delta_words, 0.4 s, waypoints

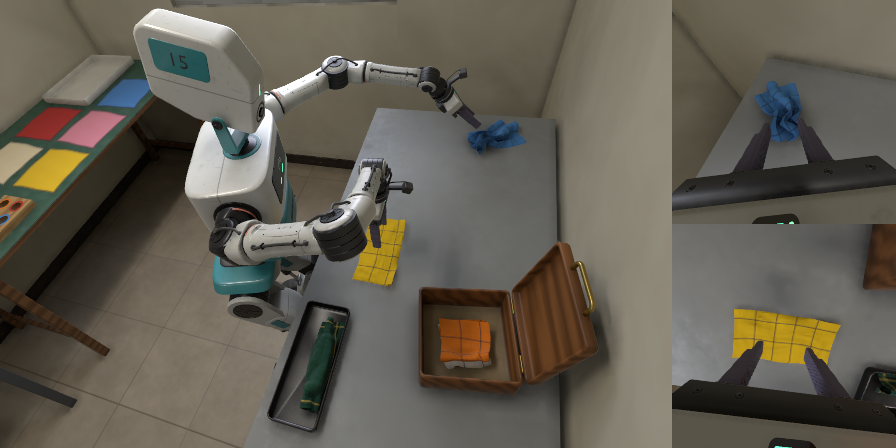R -9 959 723, 0 100 0, -27 0 -96, 76. L 352 929 1161, 64 76 11, 16 0 -99, 49. Base. Camera 1052, -11 77 62, 99 15 0

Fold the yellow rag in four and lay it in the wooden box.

R left 2 down 77 away 3 L right 0 B500500500
